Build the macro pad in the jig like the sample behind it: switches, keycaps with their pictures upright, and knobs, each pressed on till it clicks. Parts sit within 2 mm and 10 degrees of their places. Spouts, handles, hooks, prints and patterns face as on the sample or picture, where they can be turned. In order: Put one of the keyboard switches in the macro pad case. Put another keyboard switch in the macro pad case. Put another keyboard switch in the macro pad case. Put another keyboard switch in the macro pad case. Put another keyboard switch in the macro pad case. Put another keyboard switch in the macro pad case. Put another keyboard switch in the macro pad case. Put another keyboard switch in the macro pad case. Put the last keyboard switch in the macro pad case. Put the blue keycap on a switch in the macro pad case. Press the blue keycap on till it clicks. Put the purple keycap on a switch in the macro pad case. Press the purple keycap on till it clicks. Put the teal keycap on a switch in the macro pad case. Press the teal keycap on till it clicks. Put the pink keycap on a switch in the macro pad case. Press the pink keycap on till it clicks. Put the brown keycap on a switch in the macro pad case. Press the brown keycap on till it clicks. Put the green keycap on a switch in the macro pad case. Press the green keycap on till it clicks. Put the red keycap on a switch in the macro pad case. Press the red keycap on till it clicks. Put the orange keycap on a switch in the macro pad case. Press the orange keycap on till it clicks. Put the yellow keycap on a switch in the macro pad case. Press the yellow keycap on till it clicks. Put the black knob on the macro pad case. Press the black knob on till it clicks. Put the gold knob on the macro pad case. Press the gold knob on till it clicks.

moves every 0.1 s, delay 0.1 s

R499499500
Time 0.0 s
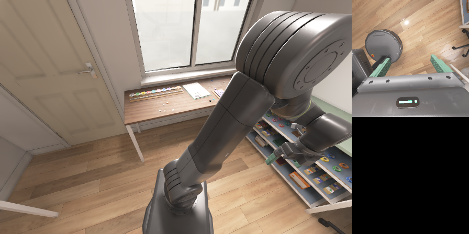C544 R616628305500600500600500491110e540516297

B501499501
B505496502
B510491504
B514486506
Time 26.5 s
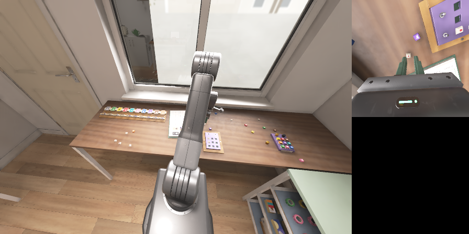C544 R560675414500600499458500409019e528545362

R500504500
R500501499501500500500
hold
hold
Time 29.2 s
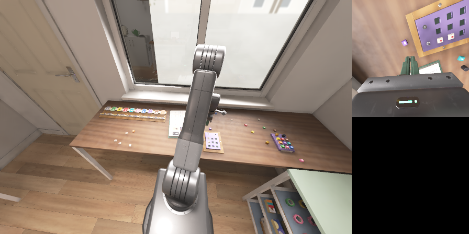C544 R560670399500600500467500406003e528538355

R498498447499491500500
R499499446499491500500
R499500448500491500500
R498502452500491500500
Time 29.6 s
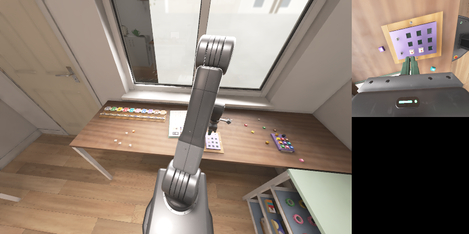C544 R559669375500600500481500402003e528530344

R498506463499493500500
R499508475500495500500
R500508487
R500506495
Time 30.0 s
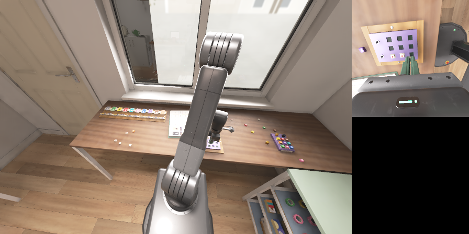C544 R559672361500600500491500400003e531528340

hold
hold
hold
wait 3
R499505500
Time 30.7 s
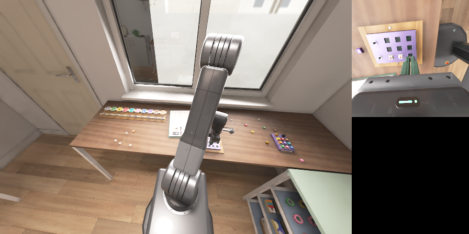C544 R559674360500600500490500400003e532529341

R498510500
R499510500
R499508499
R500507499
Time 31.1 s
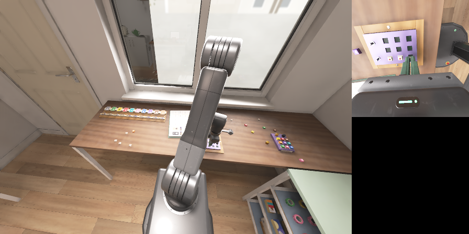C544 R559677361500600500490500400003e533531344

R500507499
R499507499
R499508500
R499510500
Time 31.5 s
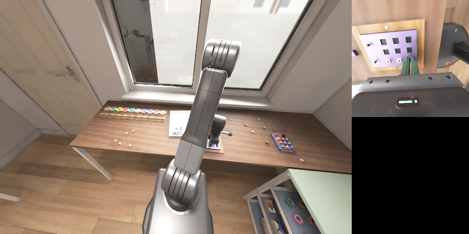C544 R559680361500600500490500400003e534533346

R499514500
R499515500499500500500
R500514500
R500508500
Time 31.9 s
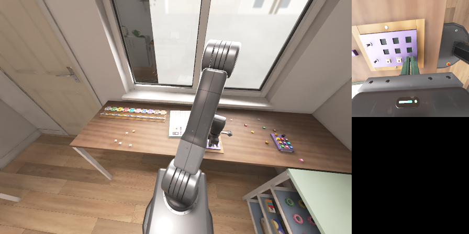C543 R559680361500600500491500400003e535533348

R499502500
R499501500
hold
hold
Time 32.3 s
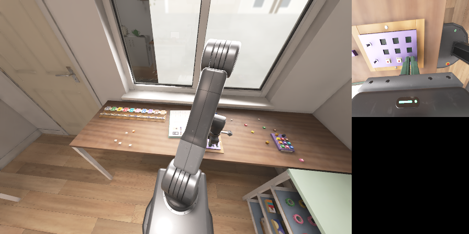C544 R559680361500600499490499400003e534533346

R499501500500500500516
hold
hold
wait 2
R500500499
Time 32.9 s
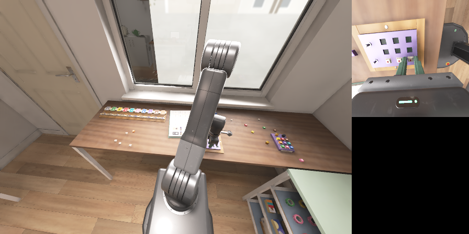C544 R559680361500600499490499400019e534533347

R500497499
R500493499
R497488499
R492483500501499500500
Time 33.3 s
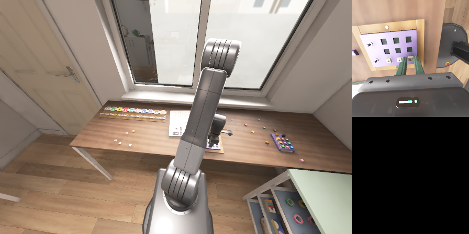C544 R558677360500600499490499400019e533531344

R482484500501498500500
R469489500500496500500
R458494501500495500500
R452498501500495500500
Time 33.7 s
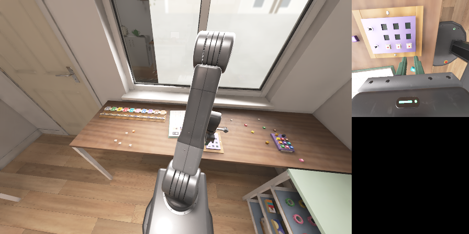C544 R548673361500600500495500400019e526527341

R449499501500494500500
R448500500500494500500
R449500500500494500500
R449500501500494501500
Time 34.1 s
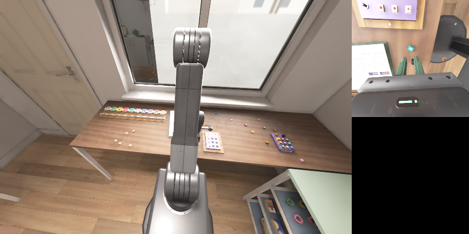C544 R526672361501600500504500400019e510525341

R448500502500495501500
R448500502500495501500
R448500501500494501500
R448499501501494501500
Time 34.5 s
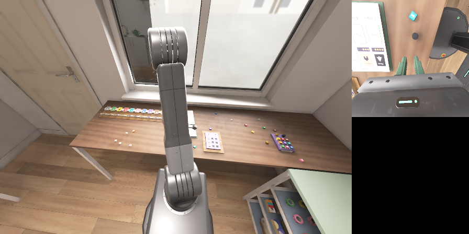C544 R503672362501600499512499401019e494525340

R448499501501494501500
R449500502500495501500
R449500502500495501500
R448500502500494501500
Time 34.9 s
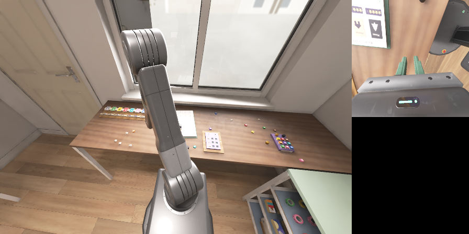C544 R481672362501600500521500402019e479525335

R448500502500494500500
R449500502500494500500
R449499501500494501500
R449499501500495501500
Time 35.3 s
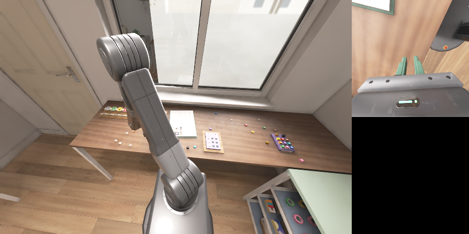C544 R455672363501600500531500405019e464528329

R449500501500495501500
R450500501500494501500
R451500502500494501500
R453499502500494501500
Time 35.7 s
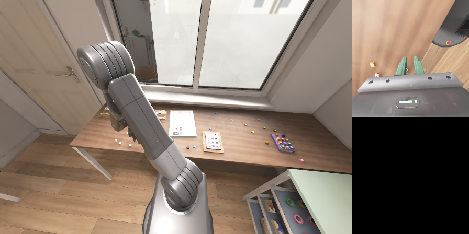C544 R435672364501600500538500407019e456531327

R461499501500495500500
R472499500500497500500
R483500500500498501500
hold
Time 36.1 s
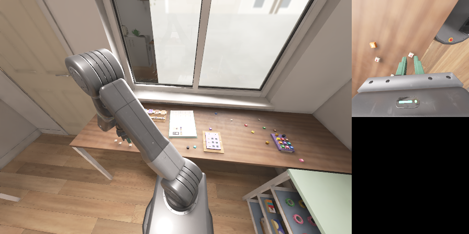C544 R419672364501600500544500410019e448535325

R499499500
hold
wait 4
R502500500
hold
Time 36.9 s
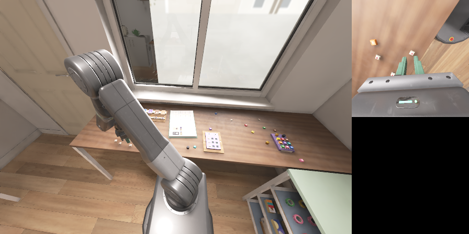C544 R418672364500600500544500410019e448535324

hold
R501499499
hold
R501500499500501500500
R501504499500507500500
R501508498500515500500
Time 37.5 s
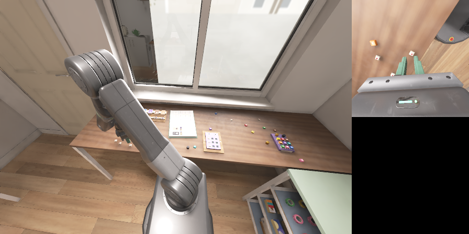C544 R418673364500600500544500410019e448535324

R502511498500525500500
R502512497500531500500
R502513497500527500500
R502514498500519500500
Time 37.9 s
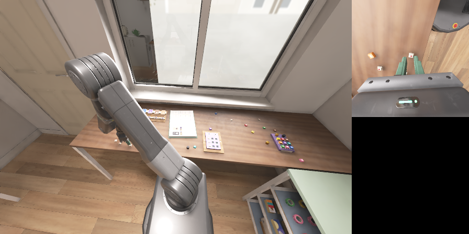C544 R419677363500600500510500401019e445538326

R502511499500510500500
R501506499
R501503499
R501502500500500501500
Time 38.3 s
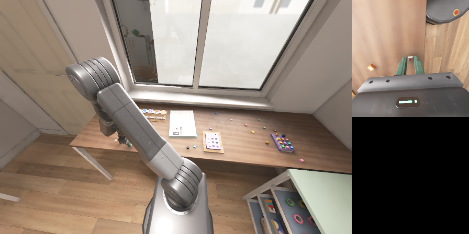C544 R419682363501600500492500400019e442541328

R501501500
R500500500500500500481
hold
hold
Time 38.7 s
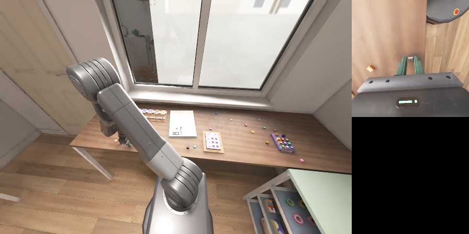C544 R419683363500600500492500400019e442542328

hold
hold
hold
R501499499
R501495499
